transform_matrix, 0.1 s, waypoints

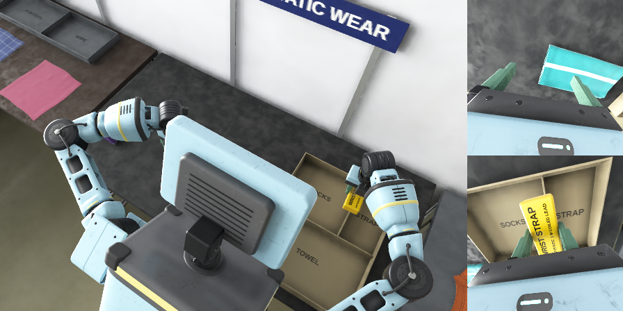R 627 -244 111, 4 0 -100, 6 -100 1, 49. L 433 332 125, 1 0 -100, 1 -100 0, 110. Base. Camera -23 -179 1184, 44 28 -85, 54 -84 0
right matrix: 0.997 0.061 0.037 0.627 0.061 -0.998 -0.003 -0.244 0.036 0.005 -0.999 0.111; gripper: 0.049
left matrix: 1.000 0.005 0.011 0.433 0.005 -1.000 -0.002 0.332 0.011 0.002 -1.000 0.125; gripper: 0.110
base: 0.000 0.000 0.000

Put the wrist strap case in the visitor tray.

right matrix: 0.997 0.066 0.036 0.627 0.066 -0.998 -0.005 -0.242 0.036 0.007 -0.999 0.111; gripper: 0.035
left matrix: 1.000 0.003 0.012 0.434 0.003 -1.000 -0.003 0.334 0.012 0.003 -1.000 0.125
base: -0.014 -0.033 -0.063
